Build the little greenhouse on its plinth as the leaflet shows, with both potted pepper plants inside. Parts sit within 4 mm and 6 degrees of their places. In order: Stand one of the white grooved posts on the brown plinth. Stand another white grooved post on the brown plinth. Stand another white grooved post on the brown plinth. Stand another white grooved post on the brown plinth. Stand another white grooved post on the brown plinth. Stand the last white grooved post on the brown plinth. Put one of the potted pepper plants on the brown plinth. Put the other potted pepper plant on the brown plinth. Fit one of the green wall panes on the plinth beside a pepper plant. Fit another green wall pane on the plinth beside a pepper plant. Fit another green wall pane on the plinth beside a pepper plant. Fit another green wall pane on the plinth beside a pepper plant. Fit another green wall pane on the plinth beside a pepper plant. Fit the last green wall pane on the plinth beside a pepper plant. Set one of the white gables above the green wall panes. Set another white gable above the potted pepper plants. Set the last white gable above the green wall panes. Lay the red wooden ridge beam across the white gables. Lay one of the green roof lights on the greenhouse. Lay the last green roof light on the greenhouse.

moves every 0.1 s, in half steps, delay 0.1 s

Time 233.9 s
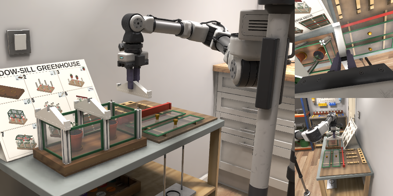C514 R487571544500600500570500571018e561523589

R471506428e443492484
R485506457e465498489
R493504481e485498495
R497502495
hold
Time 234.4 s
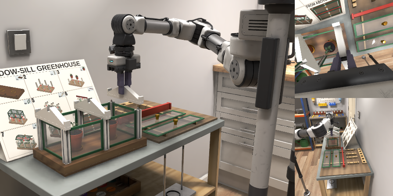C514 R482572532500600500570500571018e553522587

hold
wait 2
R500508500499500498500
R500518500497500499500
R500522500
R500518500
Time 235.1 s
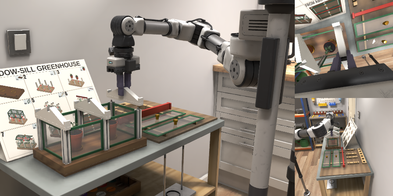C514 R481574531500600499570501571018e553524587

R500514500
R500512500
R501508502
hold
hold
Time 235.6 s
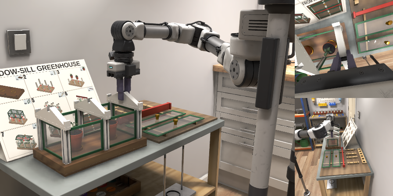C514 R481577532500600499570501571018e553525587

hold
R500502500499500498512
hold
hold
hold
